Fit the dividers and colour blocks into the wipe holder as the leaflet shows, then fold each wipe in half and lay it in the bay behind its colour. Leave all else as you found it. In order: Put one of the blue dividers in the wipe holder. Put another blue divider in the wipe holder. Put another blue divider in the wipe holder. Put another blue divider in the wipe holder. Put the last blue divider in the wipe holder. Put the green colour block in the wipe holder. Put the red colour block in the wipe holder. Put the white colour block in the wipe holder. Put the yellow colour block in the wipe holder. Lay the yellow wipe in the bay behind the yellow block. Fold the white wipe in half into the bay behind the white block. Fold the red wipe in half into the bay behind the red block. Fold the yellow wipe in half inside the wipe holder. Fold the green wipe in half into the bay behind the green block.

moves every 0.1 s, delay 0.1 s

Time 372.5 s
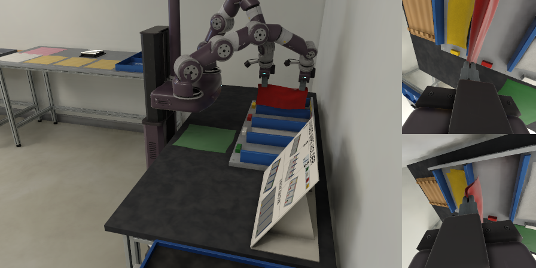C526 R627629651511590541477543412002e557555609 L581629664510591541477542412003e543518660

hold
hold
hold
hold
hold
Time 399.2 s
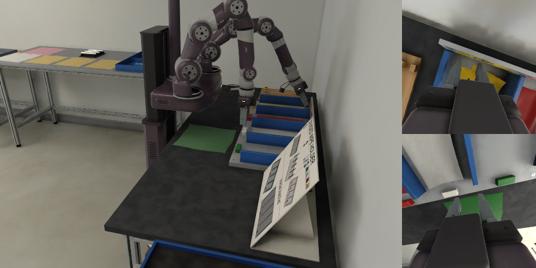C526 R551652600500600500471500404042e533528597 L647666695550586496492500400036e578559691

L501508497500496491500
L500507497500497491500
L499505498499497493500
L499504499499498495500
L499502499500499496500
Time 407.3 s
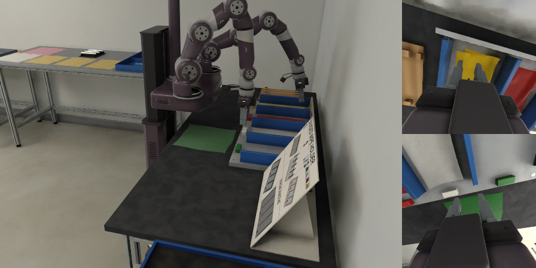C526 R551652600500600500471500404042e533528597 L640660694522597497483501402030e581552690

hold
hold
L494495493500501502503
L488489486501502504505
R499500499 L481483478502503506500
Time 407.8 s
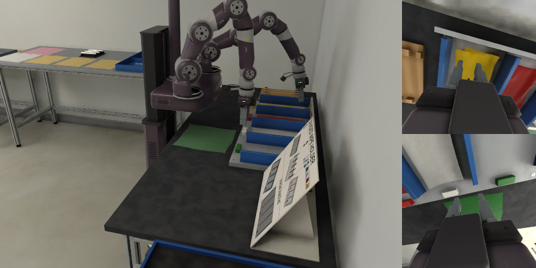C526 R551652600500600500471500404042e533528597 L639659693519598497481500402032e581551689

L477480472502504507500
R498501499 L476482467501504507500
L477487463501503506500
L479493461501502504500
L482497459500501502503
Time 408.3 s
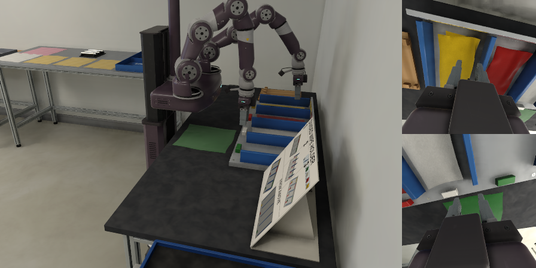C526 R551653600500600500471500404042e533528597 L629651678508600499476501403035e576543680

R499500500 L483500458499501502500
R499501500 L483501458
L483502458500501501500
R499500499 L483502459500500501500
R499500499 L484501459500500501500
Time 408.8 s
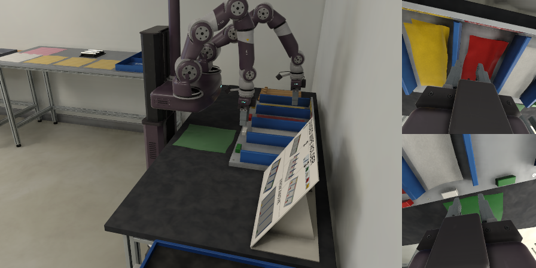C526 R551653600500600500471500404042e533528597 L620651656505600499474501404038e573541667

L484501459499501501503
R499501500 L483501458499501501500
L483501459500501501500
L484502459500501501500
R499500500 L484502459
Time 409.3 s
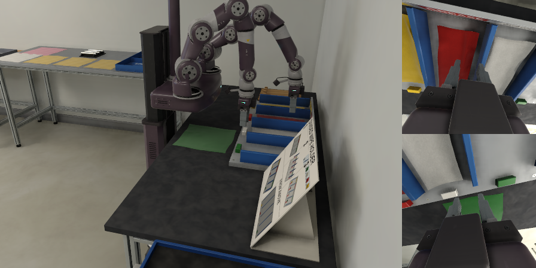C526 R551654600500600500471500404042e534529597 L613652634504600500473501404041e569542653

L483502459499500501500
R499500501 L483501460499501501500
R499500501e505500501 L484501460499501501500e495506488
L484501459499501501503
R499501500 L484502459500500501500
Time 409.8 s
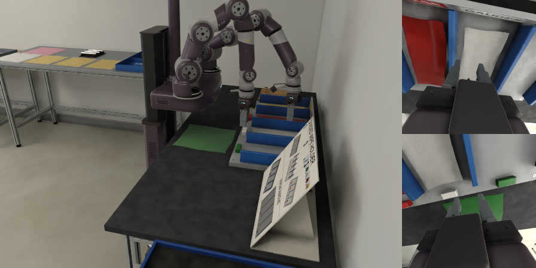C526 R551654600500600500471500404042e535529597 L605653612502600500472500404041e565546641

L484501460500500501500
L485501464500501501500
R499500501 L487501469499501501500
L490500476
L493500483
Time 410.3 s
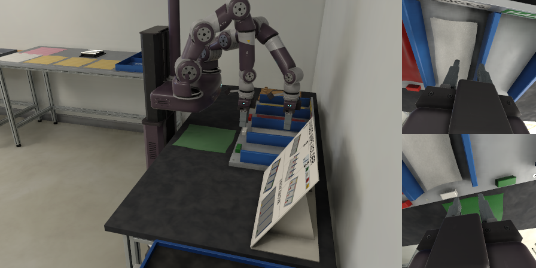C526 R551655599500600500471500404042e535529597 L598655591500600501471501404044e560553630

L496500491
hold
hold
L499499501500500500500
L499499501
hold
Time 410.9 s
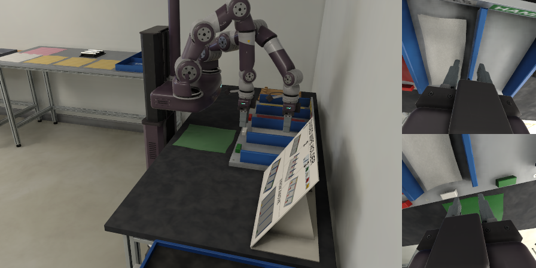C526 R551655600500600500471500404042e536529597 L596655586500600500471500404044e559555627

hold
hold
L500499502
R499499502 L500499503
hold
hold
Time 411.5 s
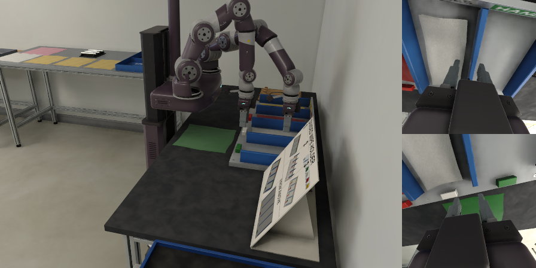C526 R551655600500600500471500404042e536529598 L596655587500600500471500404044e559555627

hold
B497500500
B488500500
B476501500
R496498502 B464502500
B453502500
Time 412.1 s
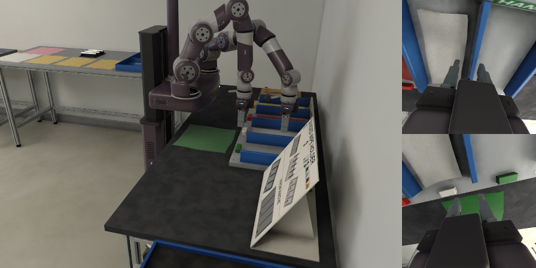C526 R547655601499600500471500404042e530529599 L592656588500600500471500404044e554554629

B445502500
B439502500
R501500500 B436502500
B436502500
B438502500
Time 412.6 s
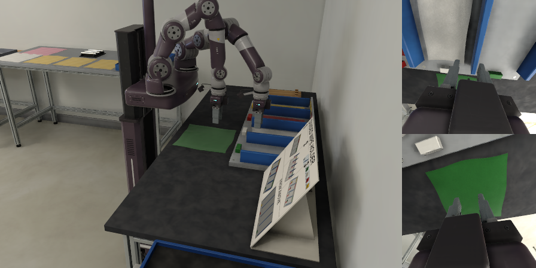C526 R517655610500600500471500404042e502529607 L563655597500600500471500404044e525555637

B443502500
B450502500
B460501499
B472501499
B485500500
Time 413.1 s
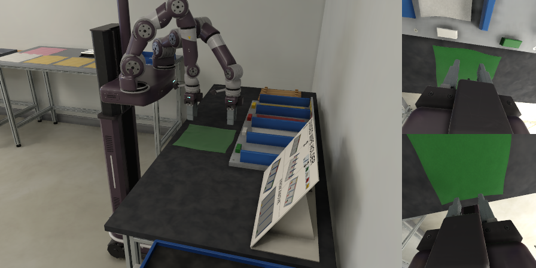C526 R490655618500600500471500404042e475529615 L535655605501600500471500404044e498555645

hold
hold
hold
hold
hold
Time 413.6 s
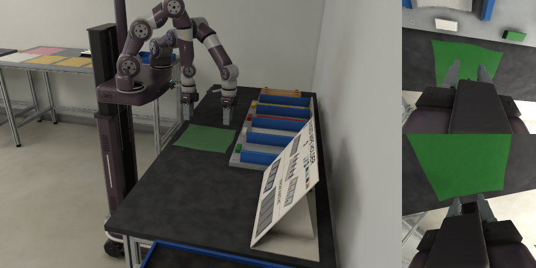C526 R487655618500600500471500404042e471529616 L532655605500600500471500404044e495555646

R498505502 L498504501
R500512501 L500513501
R500520501 L500521501
R500525501e514523503 L499526501e502510497
R499527502 L499528501
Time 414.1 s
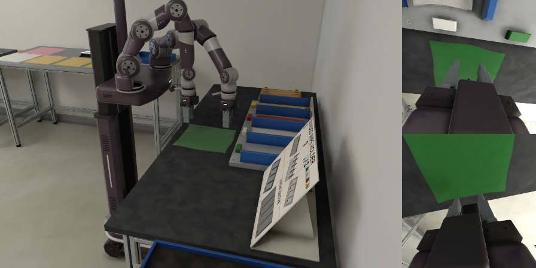C526 R487660619500600500471500404042e475534617 L532660605500600500471500404044e496558645

R499526502e500527501 L499527501e503513497
R499524502 L499526502
R499520501e493522500 L498522501e503513498
R499516501e493518500 L499517501e501510498
R499511501e496512500 L499511501e502510499
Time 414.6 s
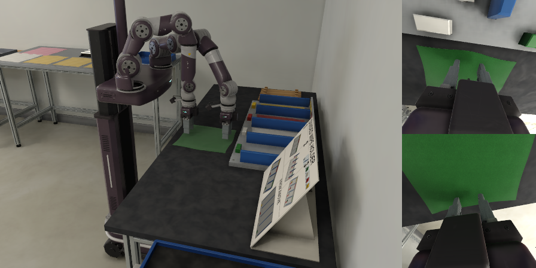C526 R487674619500600500471500404042e478548618 L532675606500600500471500404044e498568642

R499505501e500505501 L500506500
Re500501500
hold
hold
hold
L499500501
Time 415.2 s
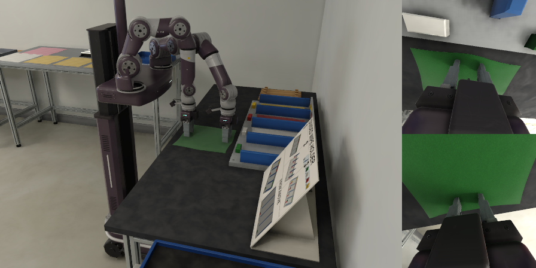C526 R487677619500600500471500404042e477551618 L532678606500600500471500404044e498571642

L499501501
hold
hold
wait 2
Re490502498 Le500500500
Re482504497 Le501501500
